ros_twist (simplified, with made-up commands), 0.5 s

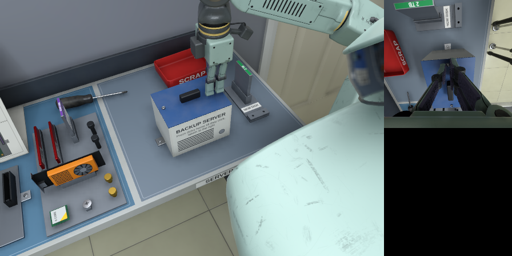R 576 -2 132, 1 0 -100, -100 9 -1, 7. Camera 104 249 611, 60 -24 -77, -42 -91 -4

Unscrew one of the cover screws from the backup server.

twist: {linear: {x: -0.010, y: -0.008, z: 0.002}, angular: {x: 0.00, y: 0.00, z: 2.24}}
gripper: {position: 0.000}
